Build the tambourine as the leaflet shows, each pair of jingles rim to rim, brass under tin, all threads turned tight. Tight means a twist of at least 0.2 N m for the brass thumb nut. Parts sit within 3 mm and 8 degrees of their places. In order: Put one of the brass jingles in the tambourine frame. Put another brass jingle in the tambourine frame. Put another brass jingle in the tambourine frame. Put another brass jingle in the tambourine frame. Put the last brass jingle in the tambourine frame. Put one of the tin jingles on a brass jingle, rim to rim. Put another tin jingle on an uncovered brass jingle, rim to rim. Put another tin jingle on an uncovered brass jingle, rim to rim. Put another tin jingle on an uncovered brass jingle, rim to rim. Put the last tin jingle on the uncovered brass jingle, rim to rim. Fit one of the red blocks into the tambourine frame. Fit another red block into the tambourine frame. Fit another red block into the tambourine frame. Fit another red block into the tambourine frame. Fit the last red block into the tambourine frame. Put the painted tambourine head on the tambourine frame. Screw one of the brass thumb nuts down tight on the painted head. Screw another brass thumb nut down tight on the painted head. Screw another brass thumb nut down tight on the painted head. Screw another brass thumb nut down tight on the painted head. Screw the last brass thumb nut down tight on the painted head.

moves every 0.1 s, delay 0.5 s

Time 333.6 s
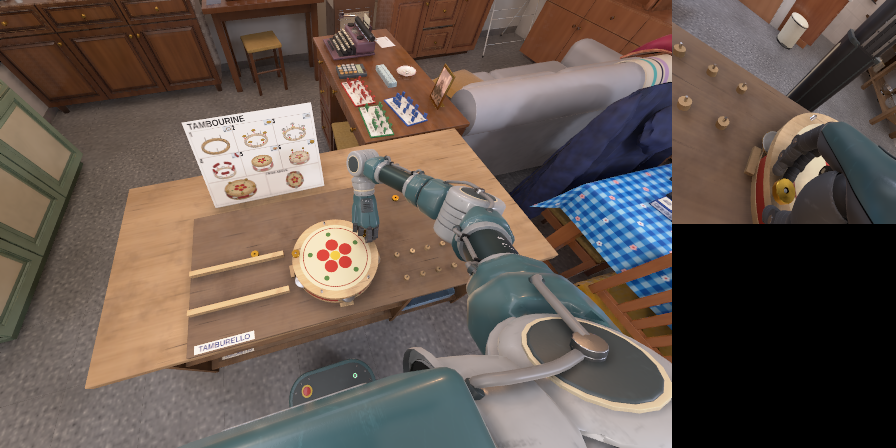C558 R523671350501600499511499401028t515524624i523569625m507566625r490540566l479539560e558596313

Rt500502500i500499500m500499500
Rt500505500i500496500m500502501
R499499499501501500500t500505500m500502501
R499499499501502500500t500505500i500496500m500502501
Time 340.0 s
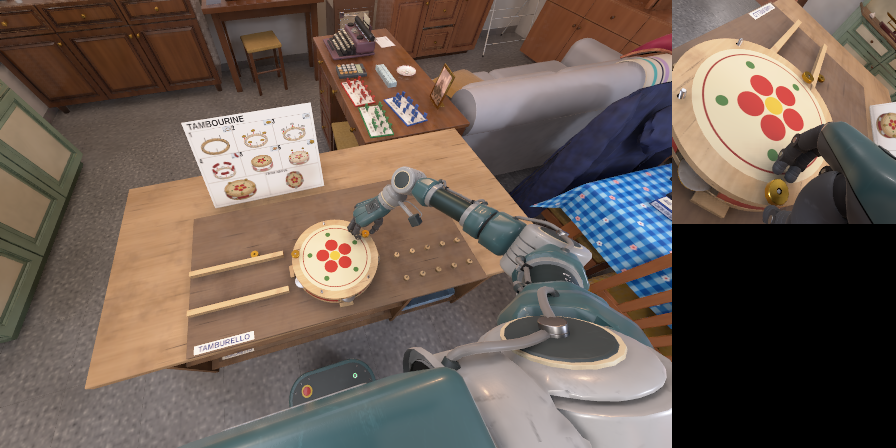C558 R521672349501600502406501465030t515524624i524569625m506569625r490540566l479540559e584600295

hold
hold
R499500499500500499500
hold
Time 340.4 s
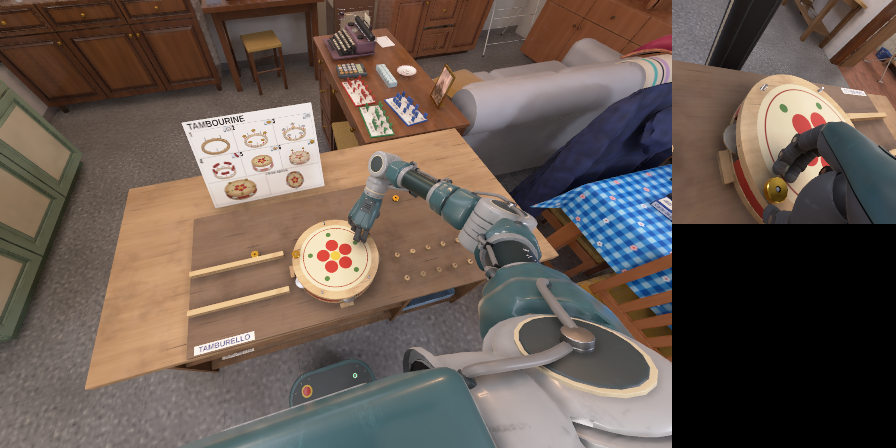C558 R521672349500600501456501410030t515524624i524569625m506569625r490540566l479540559e569598307

Rt500503500i500498500m500498500
R500499498t500504500i500497500m500496500
R500499498500501500500t500504500i500497500
Rt500504500i500497500m500496500
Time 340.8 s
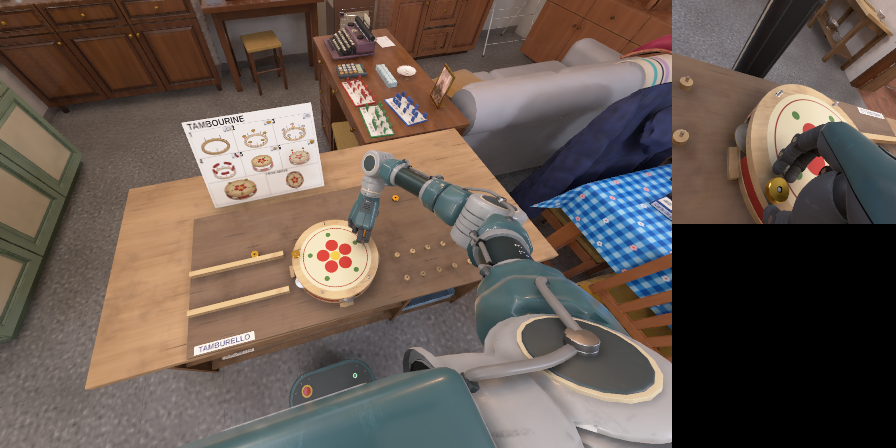C558 R521672349500600501466501406030t515524624i524569625m506569625r490540566l479540559e566597309

R500499499500502500500t500504500i500497500m500496500
R500499499500505500500t500499500i500497500
R500499499500511500500t500501499i500501500m500501500
R500499499500522500500t502515496i499495499m500495498r500500499l500500499
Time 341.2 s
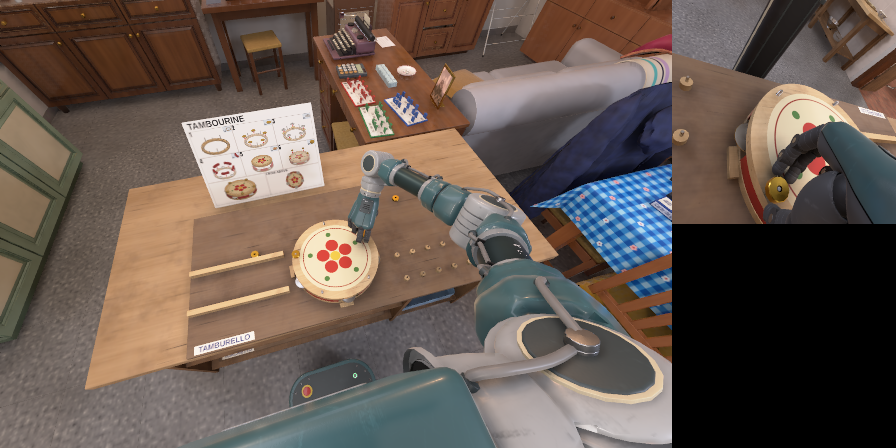C558 R521672349501600501467501406026t515527624i524567625m506567625r490540566l479540559e566597309

R500498499501533500500t503527490i498489496m500489495r500500497l500500497
R500498498501544500500t504532486i497484494m500485493e534503478
R499498497500551500500t505529488i498485495m499487494r500500497l501501498
R499497498500554501500t505527489m499487494r500500497l501501498
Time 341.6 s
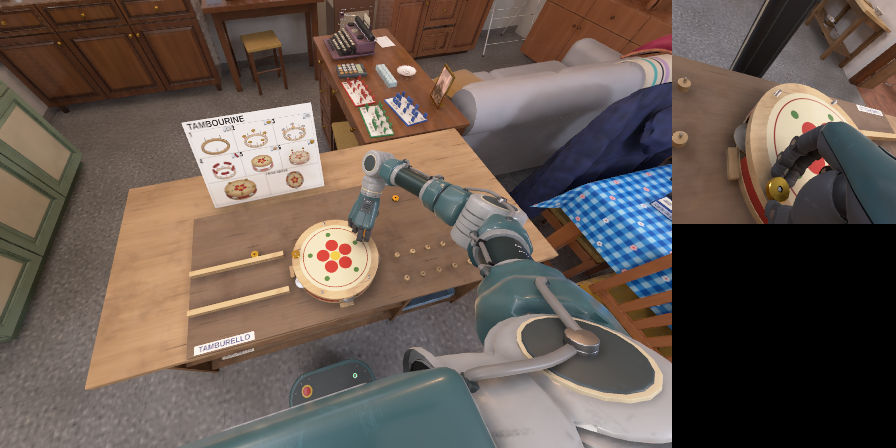C558 R521672349501600501463501407020t515529624i524565625m506563625r490540566l479540559e566597308

R498497498501554501500t505526490i498486496m499488495l501501498e539496469
R498498499501554501500t505524491i497488496m500490496r500500497l500500498
R499498499501553501500t504520493i498490497m500492497l500500498
R499498499501550501500t504517494i498492497m500493497r499501497l500500498e522498473
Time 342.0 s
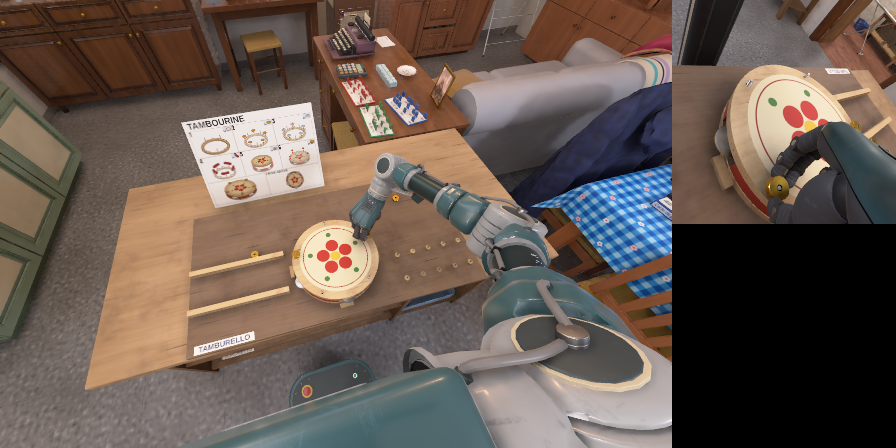C558 R521672349501600501429502429016t514533623i524564625m506562624r491540563l478540557e575599302

R499498499501547501500t503515495m500494497l500501498e511513469
R498498499501545501500t503514496i499493498m500494498e498533460
R498499499501546500500r500501499l500501499e486545455
R499499499501545500500t504517494i499492497m500493497
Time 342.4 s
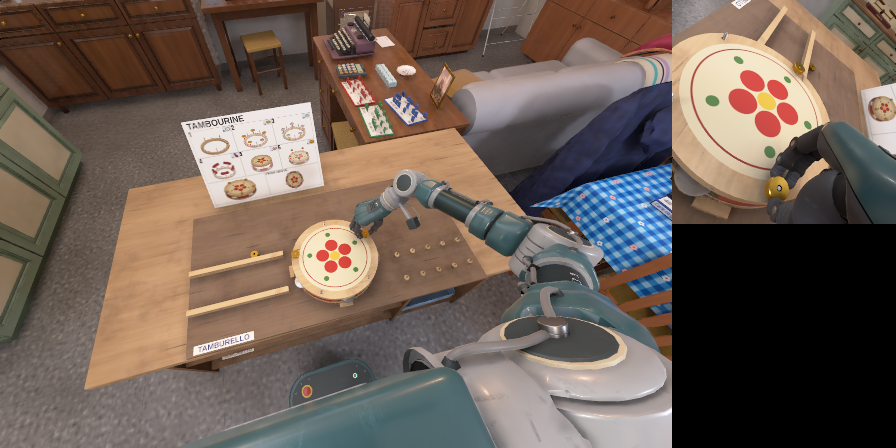C558 R521672349502600501400502495016t514532624i524563625m506562624r491540560l479541554e590597291

R498500499501539500500t504517495i498492498r500502499
R498500499501528499500
R498499500500515499500t505518494
hold
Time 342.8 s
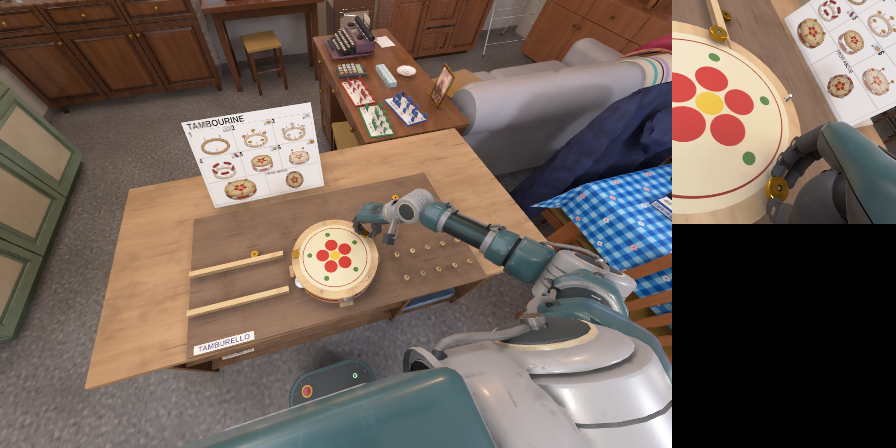C558 R521672349501600500418500557017t514531624i524564625m506562624r490541557l479541552e595602278

Rt505517494
Rt505517495i499493498
Rt505518494
R498499499501501500500t506523491i499490496m499491496
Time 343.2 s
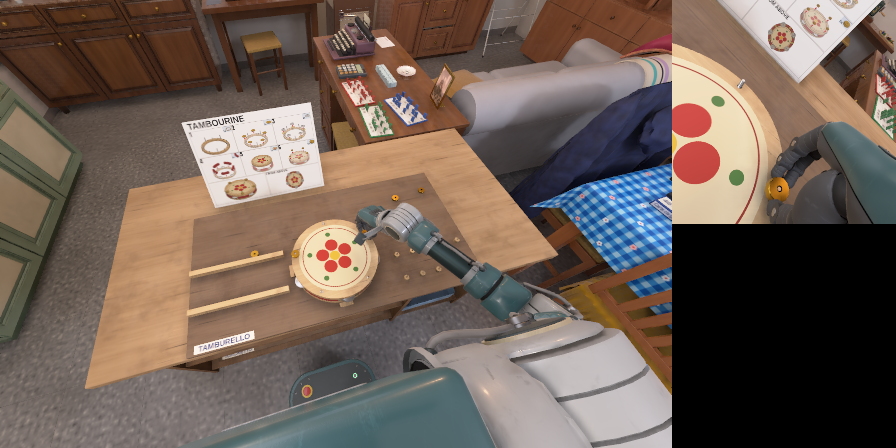C558 R521672349501600501460499592017t513531624i523563625m506562624r490543556l478542551e586617266

R497499499501503500500t506524491m499490496
R496499499500509500500
R497499500500516499500i498490497
R497499500500525500500
R497499499500533500500
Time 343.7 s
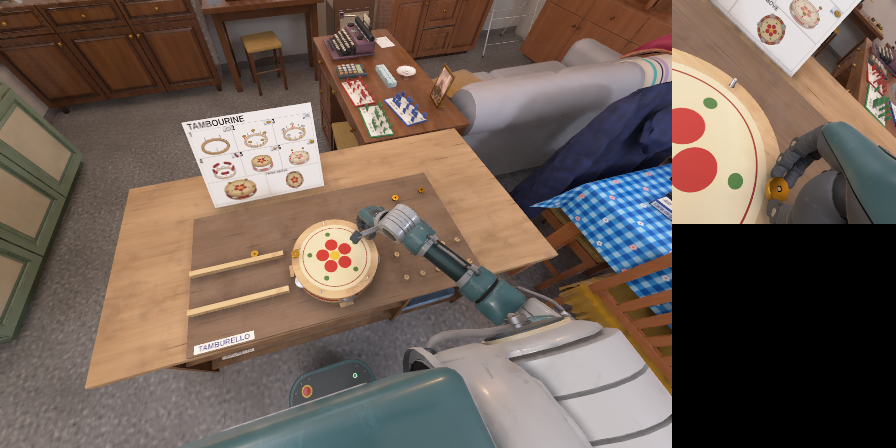C558 R521672349501600500462500593017t513531624i524563625m506562624r490543556l478542551e586617266

R497499500500538500500
R497499500500539499500t508524492
R498499500500533499500
R498499500500526499500
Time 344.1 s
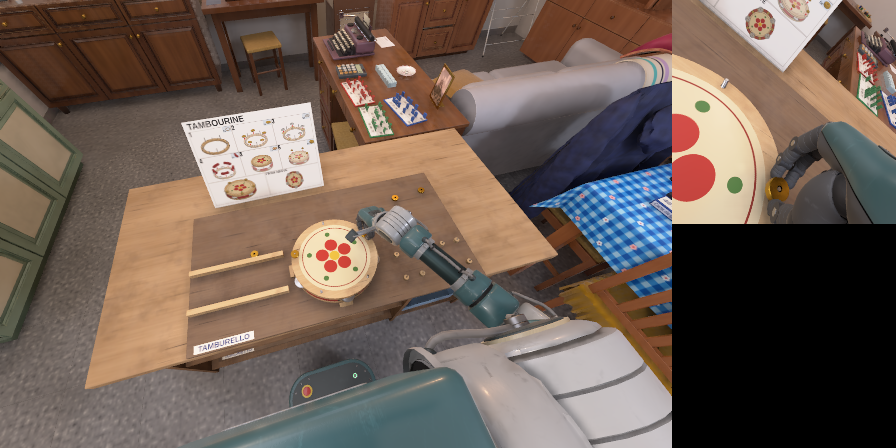C558 R521672349501600501477499597016t513531624i524563625m506562624r490543556l478542551e580623262

R498500500500515499500
R498500500500507499500t510524491
hold
hold
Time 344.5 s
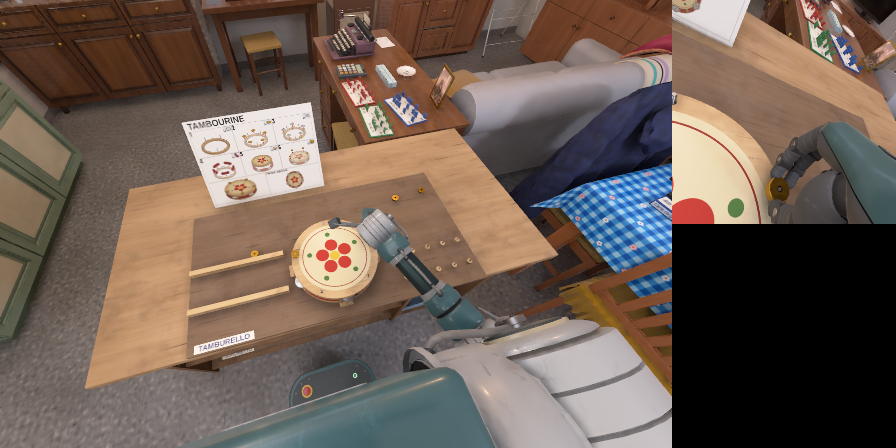C558 R521672349500600501527499596016t512531624i524562625m506562625r490543556l478542551e563632258

R498499500500506500500t512525491
R498499500500513500500
R498499500500523500500e474504506
R498500500500529500500e477501515
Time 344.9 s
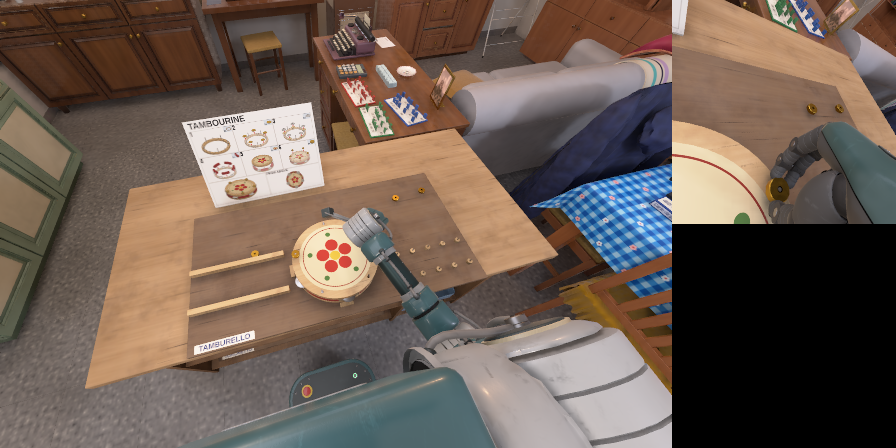C558 R521672349501600501543499590016t511531624i524562625m506562625r490543556l478542551e558633258

R498500500500528500500e485498520
R498500500500522499500e492497520
R499499500500513499500t513525490m500489495
hold
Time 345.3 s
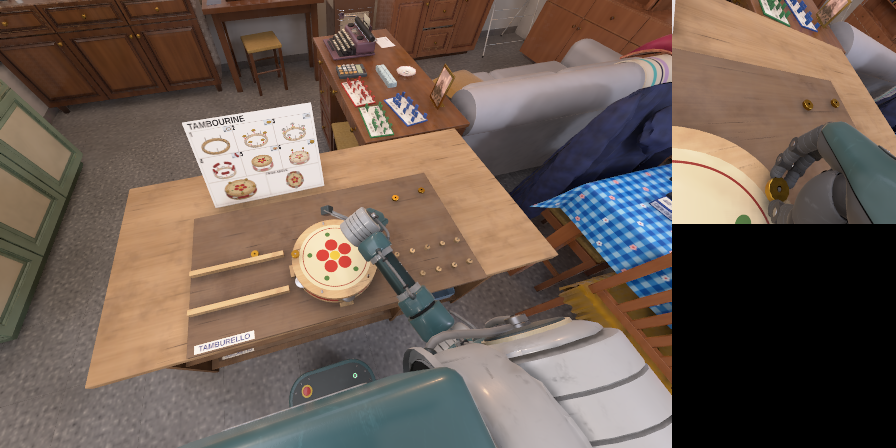C558 R521672349501600501551499586016t512531624i524562625m506562625r490543556l478542551e555634258

R500499500499501500500t508524491m500488495
hold
Rt505523491
R499499499500503500500
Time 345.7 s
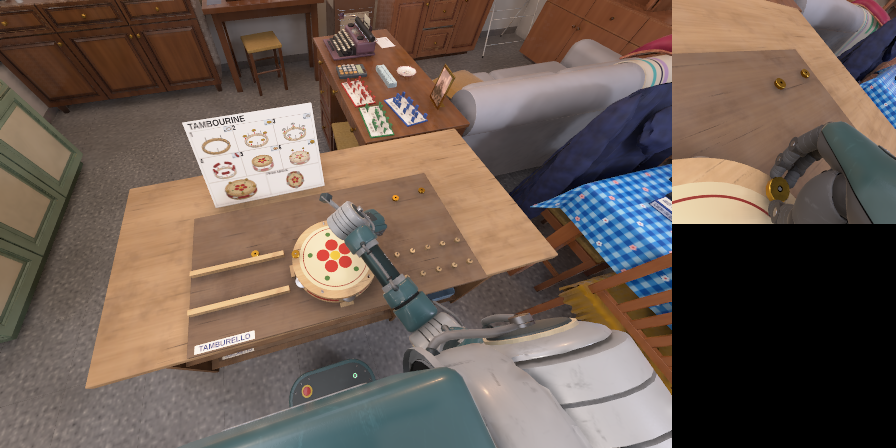C558 R521672349501600501577499564016t512531624i524562625m506563625r490543556l478542551e549634264

R499499499500509500500
R500499499500518500500
R500499500500527500500
R499499499500530500500
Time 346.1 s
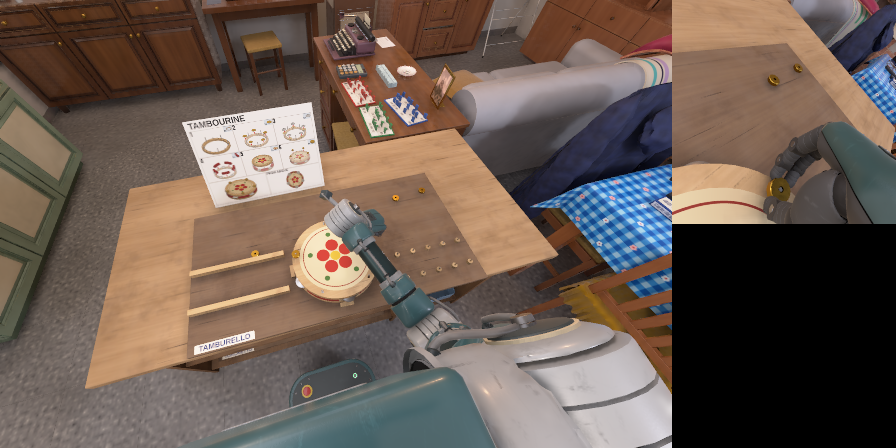C558 R521672349501600501580499560016t517532624i524561625m506563625r490543556l478542551e548633265

R499500499500526499500
R500500499500517499500m499486494e486496511
hold
hold
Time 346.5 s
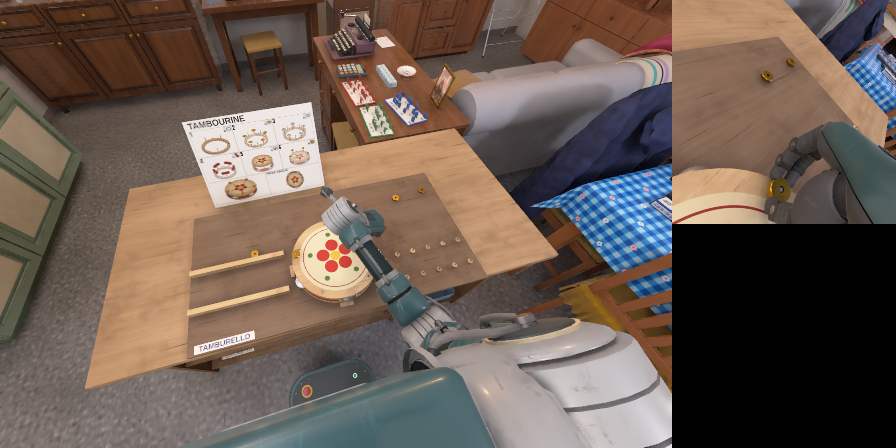C558 R521672349500600501586499551015t516532624i524561624m506563625r490543556l478542551e544634266

R500499498t512523491
hold
Rt509518494i498495498m500489495
R500499498t503506499i499498500m500496499
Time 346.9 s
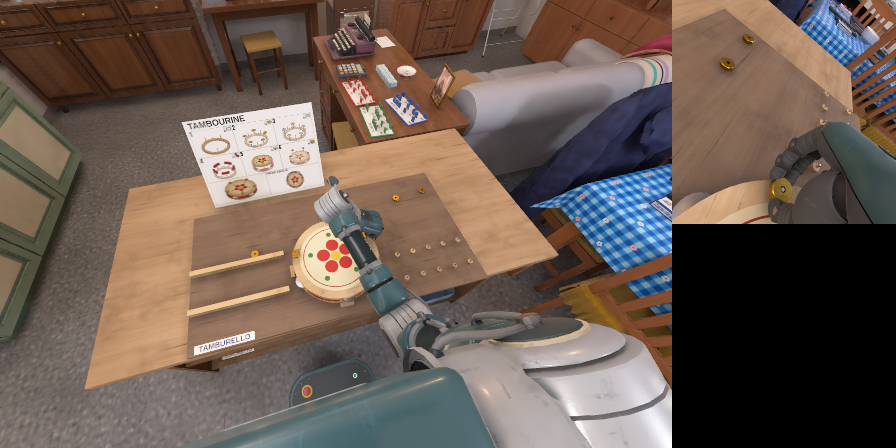C558 R521672349501600501598498519015t512532624i524560624m505565625r490543556l478542551e535632270

R501499498500499500500t500499500i500501500m500501500
R501499498500495500500t500499500i500501500m500501500
R500499498500489500500t501499500i500502500m500502500
R499499498500478500500t501499500i500502500m500502500
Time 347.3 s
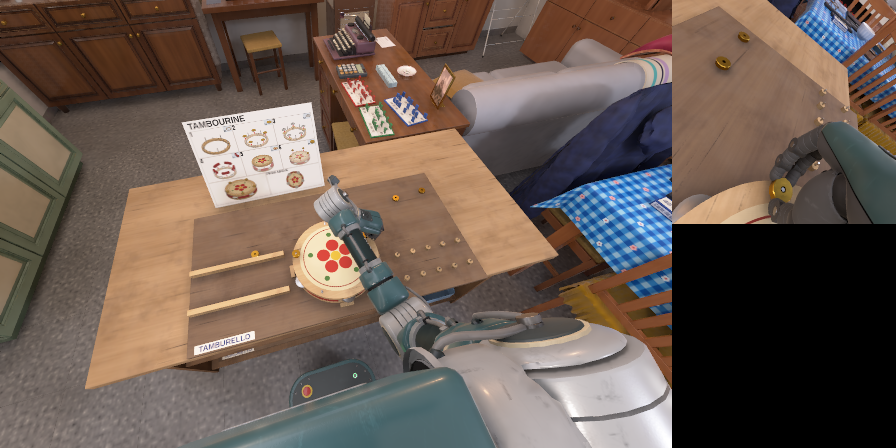C558 R521672349501600501598499518015t513532624i524560624m505564625r490543556l478542551e534633270

R499500499500470500500t501495500i500505500m500504500r500499501l500499501
R500500499500469500500t502495500i500506500m501502500r500500503l500500503
R499499499500474500500r500499504l500499504
R499499499500480500500i499502501r500499505l500499505
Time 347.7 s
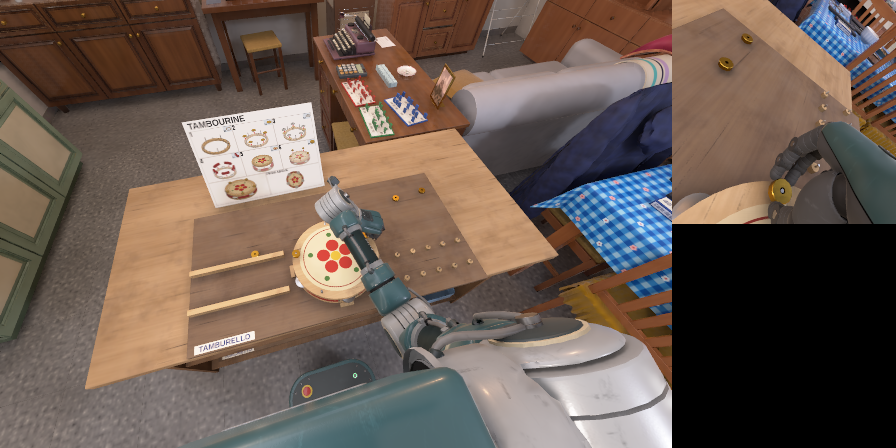C558 R522672349501600501597499525020t512529624i524562625m505566625r490543556l478542551e537633269

R499500499500486500500t501500500r500499505l500499504
R499500499500492500500r500501503l500500502
Rr500500502l501500501
Rr500499503l501499502
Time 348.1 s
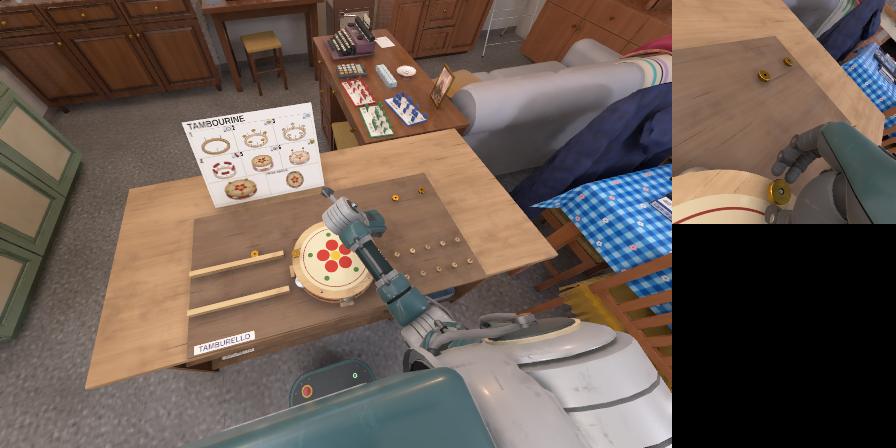C558 R521671349501600501580499560029t514525624i524568625m506569625r490542559l478541554e548634265

hold
R500499499
Re504499502
hold
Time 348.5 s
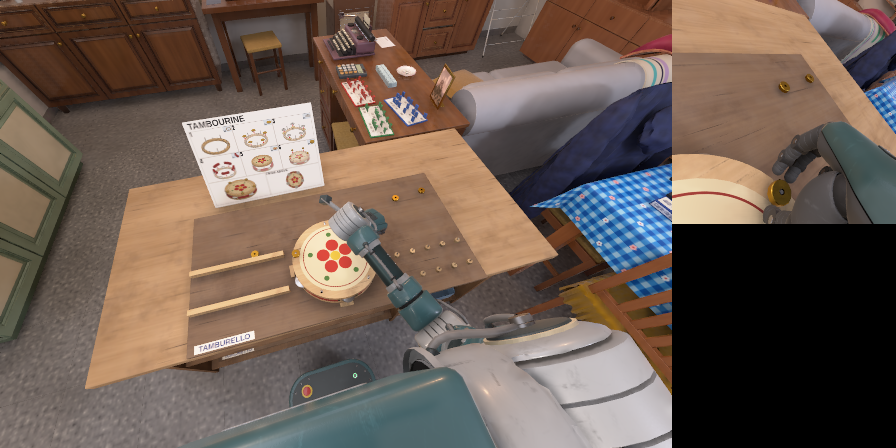C558 R521672349501600500571499571029t514525624i523569626m506569625r490542563l478540558e552633264

hold
hold
R499499498t500504500i500494500m500495500
R500499497500501501500
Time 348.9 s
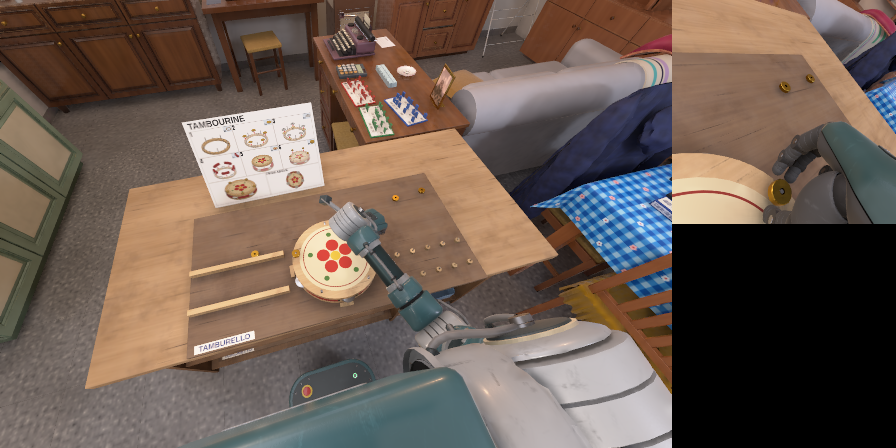C558 R521672349501600500571499571029t515525624i523569626m506569625r490541566l479539560e552633263

Rt500504500i500494500m500495500
R500500498500501500500t500504500i500494500m500495500
Rt500499500i500499500m500495500
R499500499500501500500t501506498i499496498m500497498
R499500498500503500500t502519494i498490496m500492496r500500497l500500498
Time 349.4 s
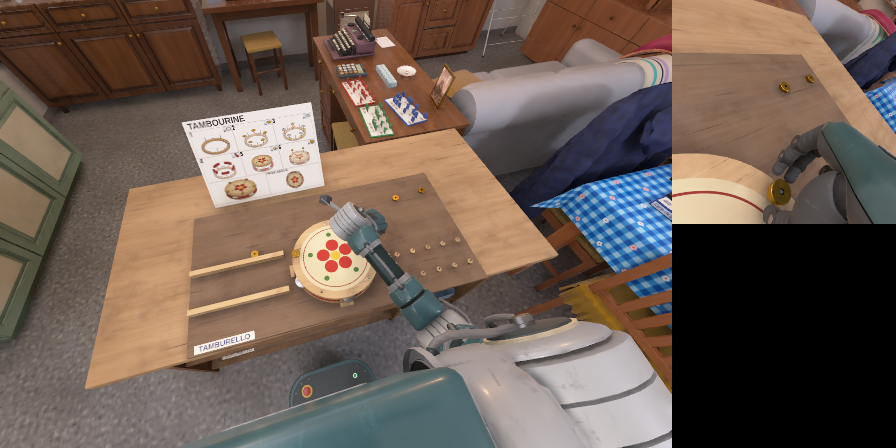C558 R521671349501600500571499571027t515525624i523567626m506568625r490541566l479539560e553633264

R499500498500506500500t503531488i498484494m500487493
R499499498500511500500t503532487i498483494m499485493r500500497l501500497
R499499499500517500500m499484493r500500497
R499499499500525500500r500500497l501501498
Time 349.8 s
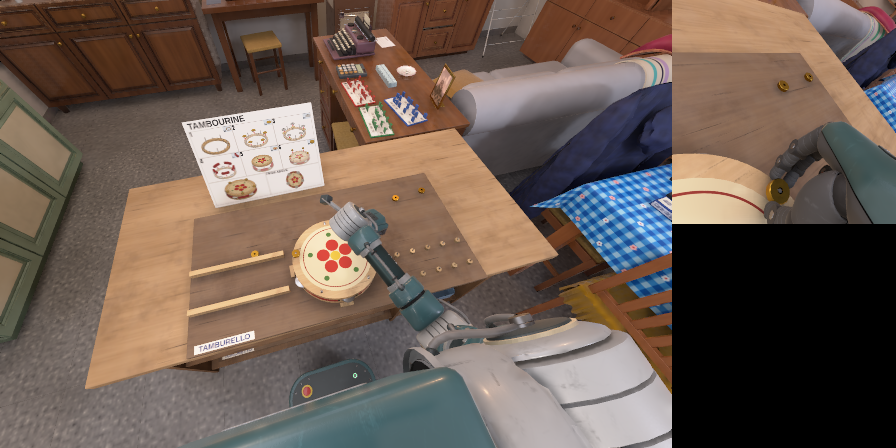C558 R522671349501600500572499570020t515528625i524562626m506563626r490541566l479539560e553633264

R499499499500532500500t505531487r500500497l500500498
R499499498500535500500m499483492r500500497l500500498
R499499498500535500500
R499499499500529499500t512530487i496488495r500501497l500501498e475494516
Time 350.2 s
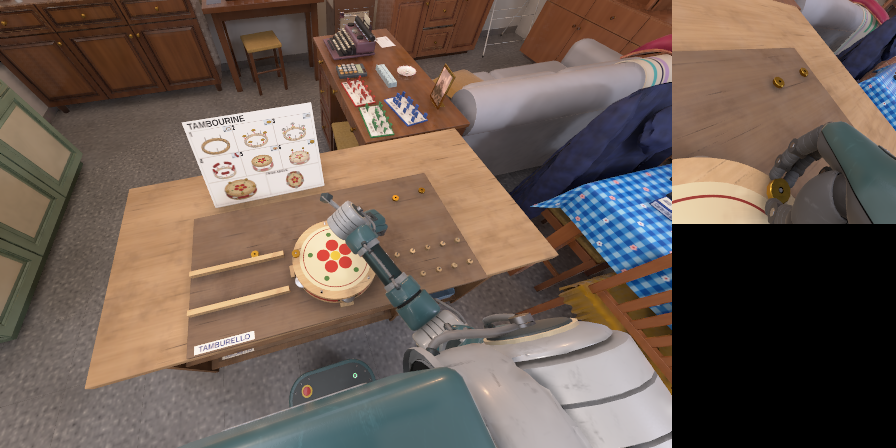C558 R521672348501600500577499564016t515531624i525560625m506563625r490541563l479539557e550633264

R499499499500522499500
R499499499500512500500t516529488i496488495m500481491r499501498l500501498
hold
Rt515529488i497486495m500480491r499501499l500501499
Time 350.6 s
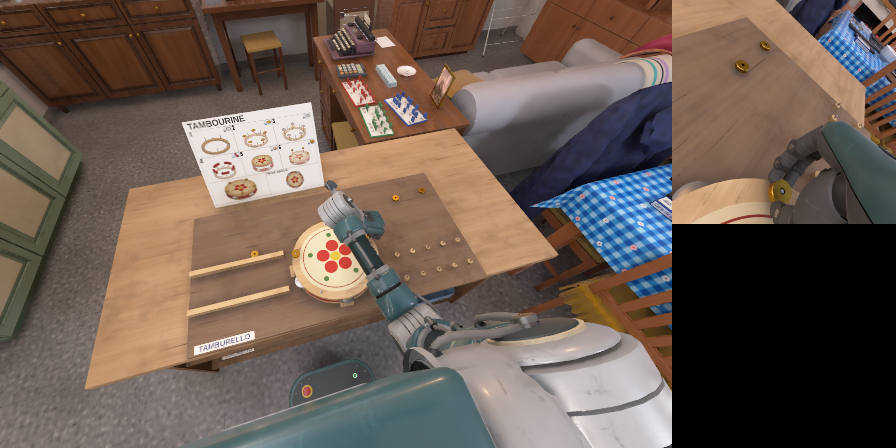C558 R521672348500600500596500529014t509532623i525558625m506563626r490541560l479540554e537633268

hold
hold
R499500499500507500500t516531486i496485493m500479489r500501500
R499500499500513500500e485496506
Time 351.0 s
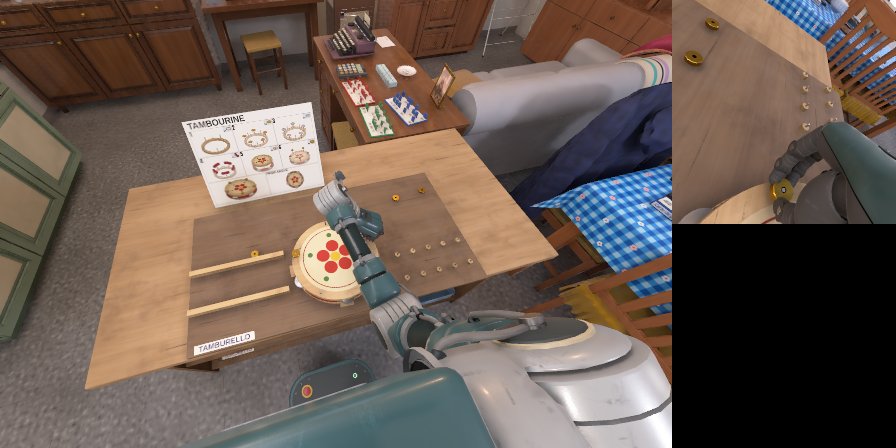C558 R521672348501600500600499498010t509535622i524557624m505563625r490541557l478541552e529631272

R499500499500519500500e473493506
R499500498500521500500t518532485e466491505
R499500498500519500500e469490506
R499500498500514500500
R499500499500508500500t520532485m501477489e487495505
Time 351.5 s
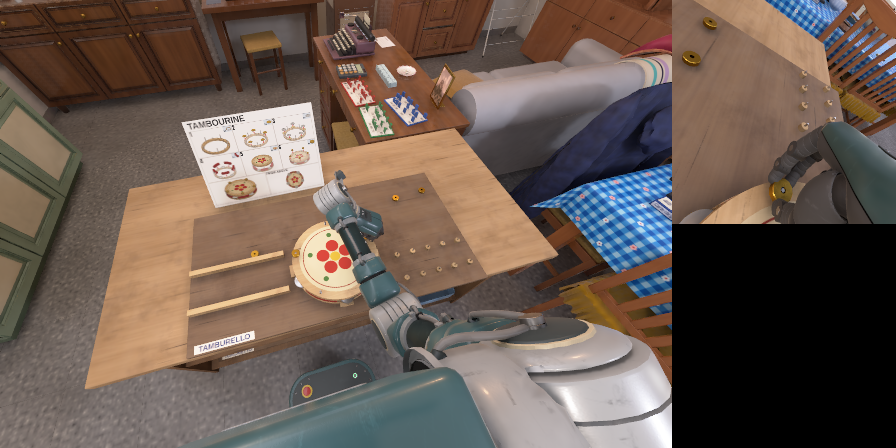C558 R521671348501600500600499496012t509533623i524557625m505564626r490543556l478542551e528631273

R499500498500504500500
R498500499
Rt497526488i498487495m495482492
Rt491514493m495487494
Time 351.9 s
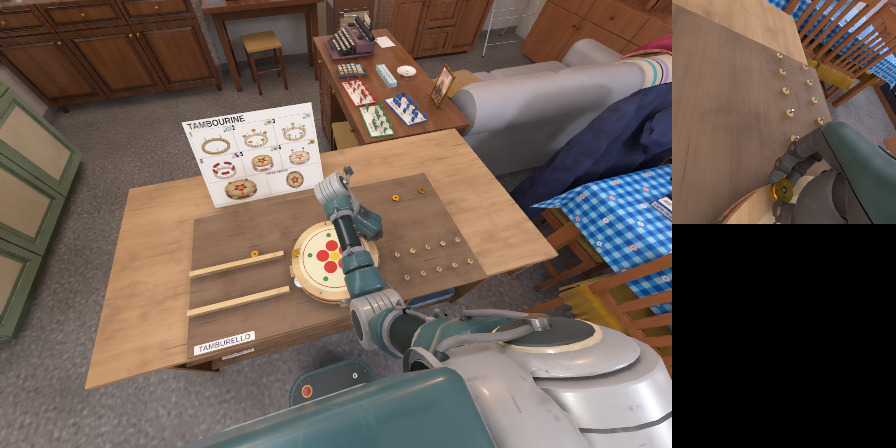C558 R521672348501600500596499471013t508533623i524558625m504564626r490543556l478542551e518629275

R494498498t493513494
Rt492507497i499491496m499492496r500499501l501500501
Rt490490504i500504500m501504500r500500503l501498503
Rt490473506i501516501m501515501r500498508l500499505
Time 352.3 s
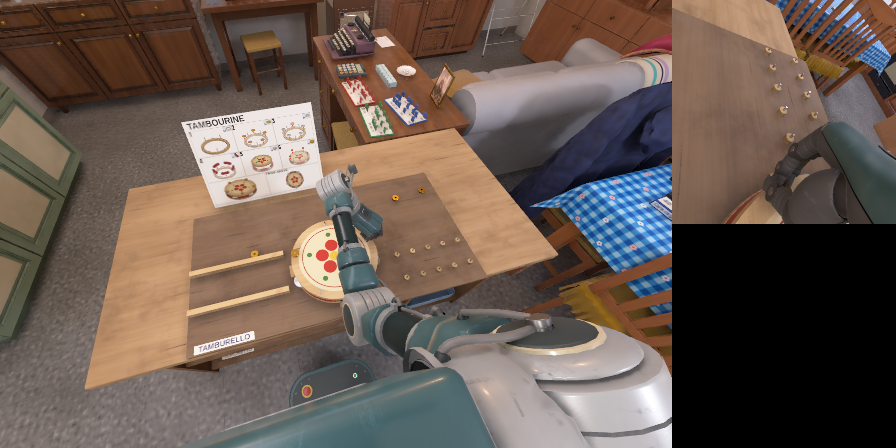C558 R522672348501600500594499465000t529549618i522552623m510557624r490543556l478542551e514627275

Rt489469506i501517501m501516501r500499505l500498506
Rt487464506i500513501m501513501
Rt485468503m500505500r500500502l501499503
Rt494491500i500502500
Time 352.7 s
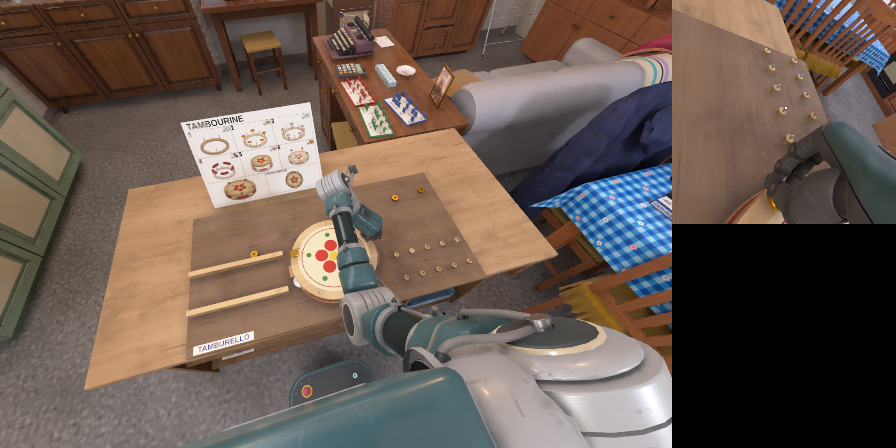C558 R522672348501600500593499464000t528550618i523555624m505556624r490543556l478542551e514627275

Rt499503500r500500502
Rt502508500
Rr500499501
hold
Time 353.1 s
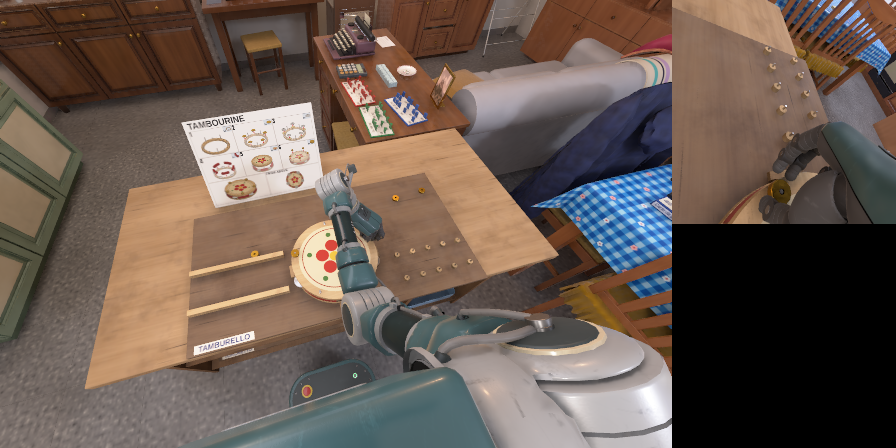C558 R521671348501600500593499464035t519523624i524572626m506573625r490541563l478539558e514627275

Rr500499501
hold
Rt500503501i500497500m500497501
Rt501504500m500498500
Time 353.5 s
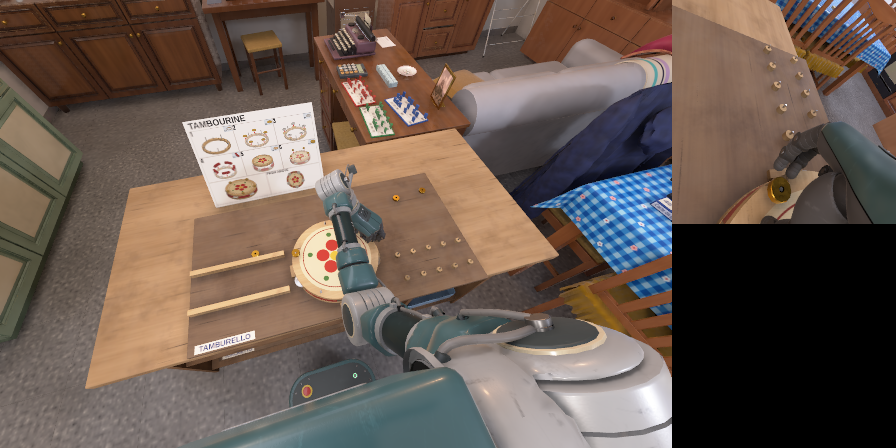C558 R521672348501600500593499465043t514517624i524574626m506574625r490541565l479539559e514627275

Rt501500500i500499500m500499500
Rt500504499i500497499m500497499
Rt501514497i499492498m500493498r500500498l500501498
Rt500499500i500499500m501500500r500500501l500501500
R499497499t500496501m500502501r500500501l500500501
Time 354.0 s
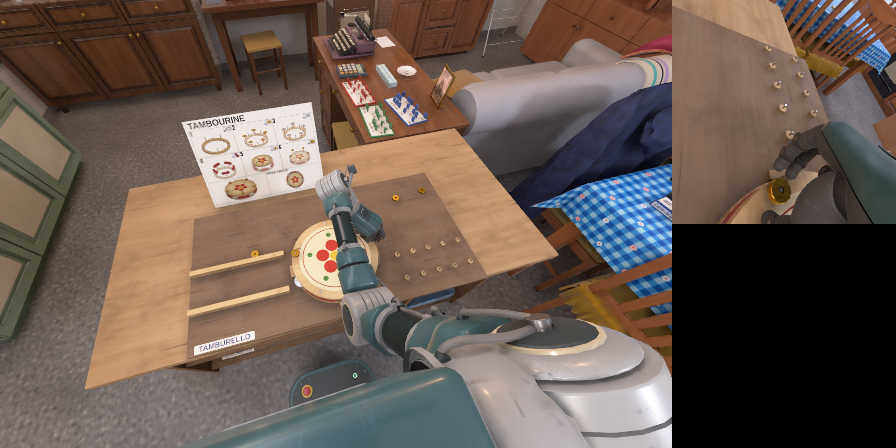C558 R521671348501600500594499465036t515521625i524572626m506572625r490540566l479539559e514627275

R499492499r500500501e493497500
R499487499e487496499
R499483499i500501500e483495499
R500484498e485495500
R500489498
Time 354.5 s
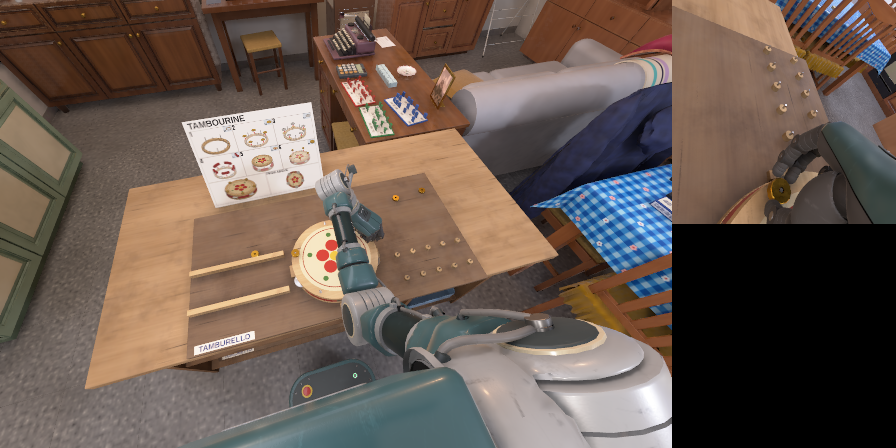C558 R521671348501600500594499465028t516526623i523568625m506569624r490540566l479540559e514627275

hold
hold
hold
hold
